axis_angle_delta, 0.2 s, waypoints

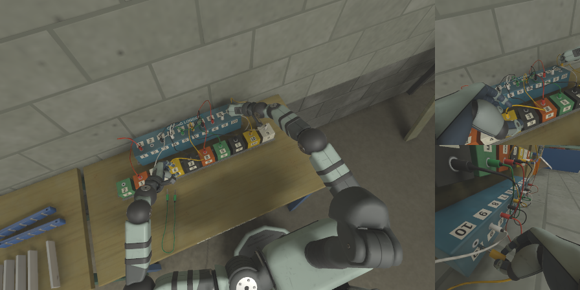R 756 -51 977, 77 -14 -63, 17 99 -1, 4, tips 14 28 104, 14 50 105, 5 38 54, -8 36 48. L 509 308 1078, 9 -58 -81, -99 -14 -1, 16, tips 13 -20 104, 13 -60 105, 5 -37 62, -8 -34 56. Base. Camera 119 223 1915, 45 -12 -89, -37 -93 -6

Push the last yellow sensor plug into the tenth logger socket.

right position: -0.2 0.2 -0.4; rotation: 0.08 -1.00 0.00 6.0; gripper: 0.0; thumb: 0.0 0.4 -0.1; index: 0.0 -0.5 -0.2; middle: 0.0 0.0 0.0; ring: 0.0 -0.1 0.0
left position: 0.0 0.0 0.0; thumb: 0.0 0.0 0.0; index: 0.0 0.0 0.0; middle: 0.0 0.0 -0.1; ring: 0.0 0.0 0.0
base: 0.0 0.0 0.0
